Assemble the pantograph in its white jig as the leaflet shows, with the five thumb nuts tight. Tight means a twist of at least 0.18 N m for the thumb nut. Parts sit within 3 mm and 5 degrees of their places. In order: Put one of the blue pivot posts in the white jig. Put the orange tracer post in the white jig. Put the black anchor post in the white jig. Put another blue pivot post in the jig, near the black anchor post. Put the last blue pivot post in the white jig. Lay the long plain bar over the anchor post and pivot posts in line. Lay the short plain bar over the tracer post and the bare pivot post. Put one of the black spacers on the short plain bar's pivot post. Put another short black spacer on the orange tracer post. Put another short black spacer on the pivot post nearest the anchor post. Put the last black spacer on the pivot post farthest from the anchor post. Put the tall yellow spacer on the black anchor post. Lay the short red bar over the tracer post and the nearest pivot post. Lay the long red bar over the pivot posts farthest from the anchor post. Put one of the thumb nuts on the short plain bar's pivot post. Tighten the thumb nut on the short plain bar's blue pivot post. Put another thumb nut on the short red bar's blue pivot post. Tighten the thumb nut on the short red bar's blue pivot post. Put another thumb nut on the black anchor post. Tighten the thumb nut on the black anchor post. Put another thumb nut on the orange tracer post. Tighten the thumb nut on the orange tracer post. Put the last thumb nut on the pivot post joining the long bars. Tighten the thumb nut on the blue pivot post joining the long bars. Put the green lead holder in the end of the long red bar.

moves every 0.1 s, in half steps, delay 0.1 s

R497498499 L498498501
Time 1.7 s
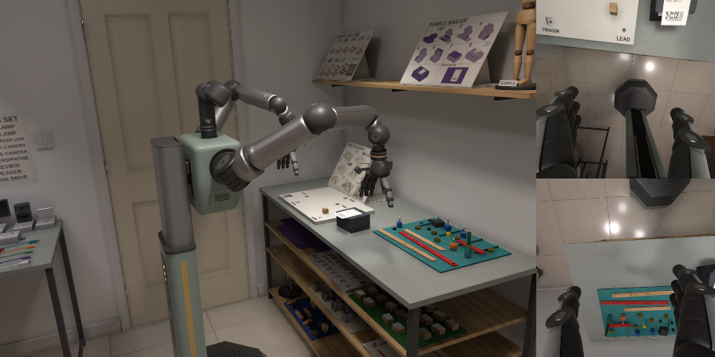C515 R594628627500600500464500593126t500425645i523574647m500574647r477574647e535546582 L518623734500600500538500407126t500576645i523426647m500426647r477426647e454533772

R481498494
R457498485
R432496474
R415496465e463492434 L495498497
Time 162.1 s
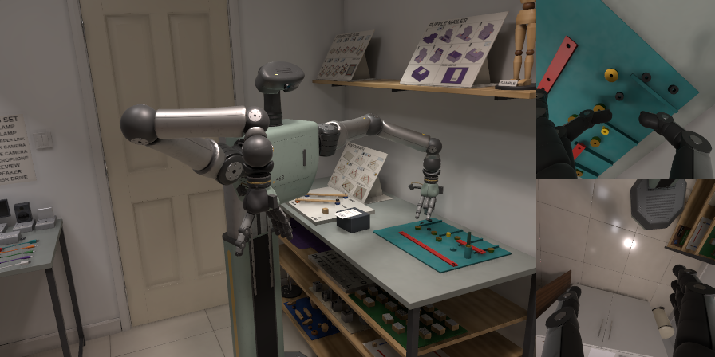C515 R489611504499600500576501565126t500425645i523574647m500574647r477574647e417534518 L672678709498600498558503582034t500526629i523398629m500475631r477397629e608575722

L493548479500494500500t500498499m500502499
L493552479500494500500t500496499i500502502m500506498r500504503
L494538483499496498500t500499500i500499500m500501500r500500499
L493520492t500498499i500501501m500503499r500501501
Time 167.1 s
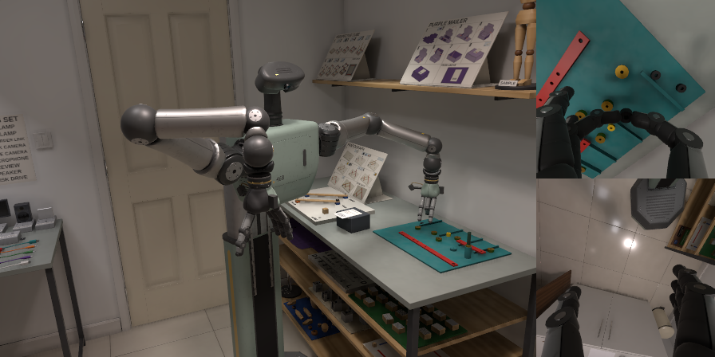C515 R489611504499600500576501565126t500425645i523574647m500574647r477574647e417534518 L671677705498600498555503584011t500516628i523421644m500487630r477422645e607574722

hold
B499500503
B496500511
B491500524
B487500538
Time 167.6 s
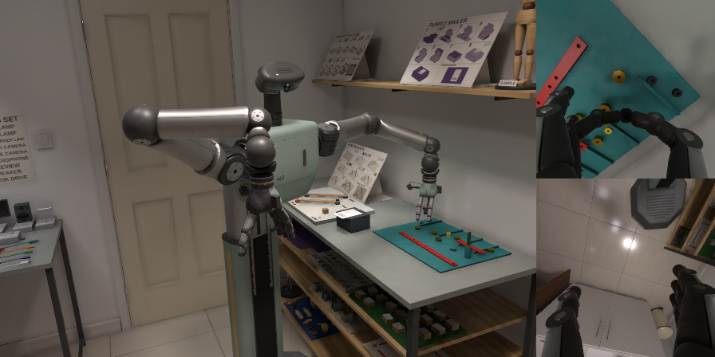C515 R493611505499600500573500568126t500425645i523574647m500574647r477574647e420534516 L667677712498600498552502586011t500516628i523421644m500487630r477422645e602574728

B483499549
B480499558
B477499566
B475499571
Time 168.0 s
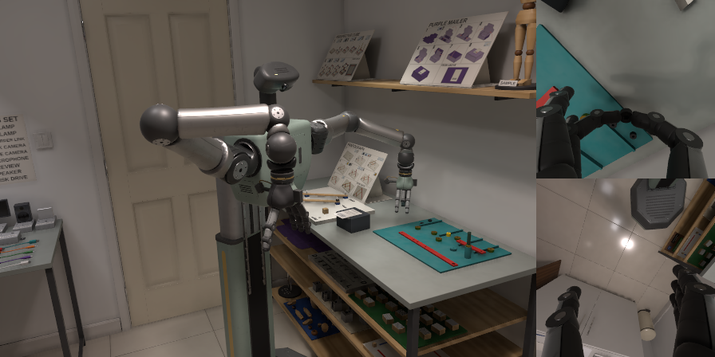C515 R508611513500600500561501579126t500425645i523574647m500574647r477574647e435534512 L645677747498600498536503593011t500516628i523421644m500487630r477422645e579574751

B474498576
B473498577
B474499574
B476499570
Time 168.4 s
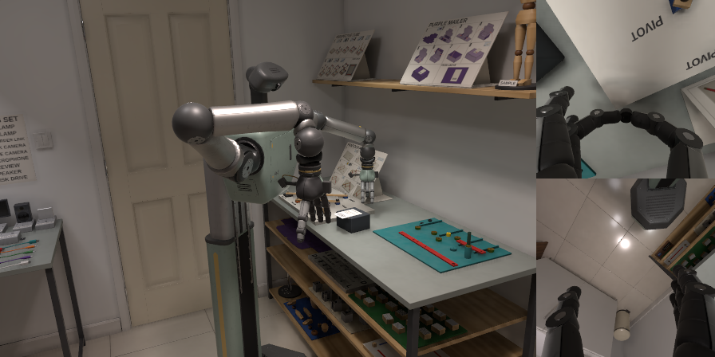C515 R526611528500600499541501591126t500425645i523574647m500574647r477574647e455534510 L607677786499600497514503599011t500516628i523421644m500487630r477422645e542574775

B478499565
B481499556
B484499546
B488499535
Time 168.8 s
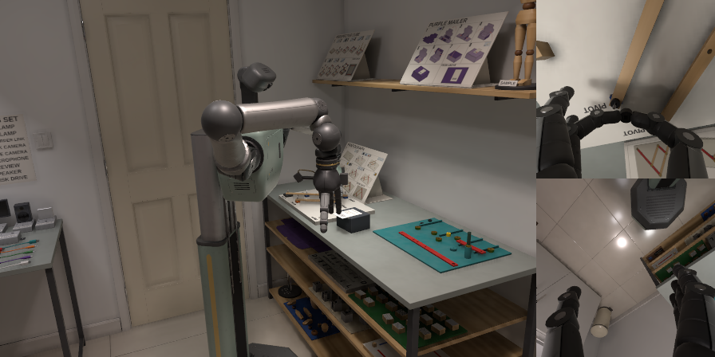C515 R537611541500600499525501597126t500425645i523574647m500574647r477574647e471534511 L573677810500600497497503600011t500516628i523421644m500487630r477422645e510574788

B493500522
hold
hold
hold
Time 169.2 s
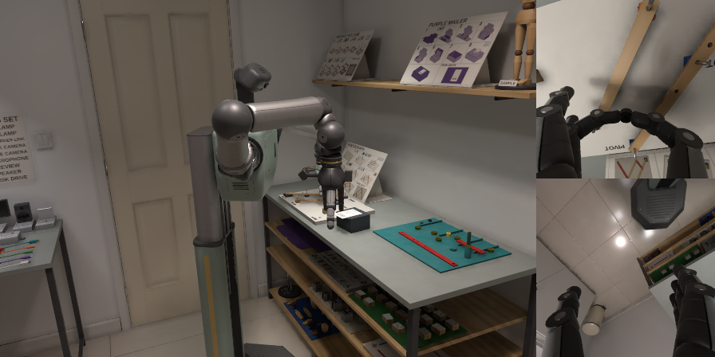C515 R540611544500600499521501598126t500425645i523574647m500574647r477574647e475534512 L565677814500600497493503600011t500516628i523421644m500487630r477422645e503574790

hold
hold
hold
hold
